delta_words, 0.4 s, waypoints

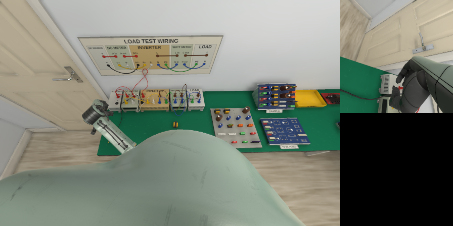R -388 743 418, 28 88 39, -84 3 54, 5, tips 22 39 129, 24 74 130, 8 52 90, -13 49 80. Base. Head 15 61. Camera 884, 0 88 48, 100 0 0

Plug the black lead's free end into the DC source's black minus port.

R left 28 down 30 near 66 tipnear 24 ccw 3 tipleft 16 open 1t500499500i500501500m500500500r500500500 B500500500 E501500
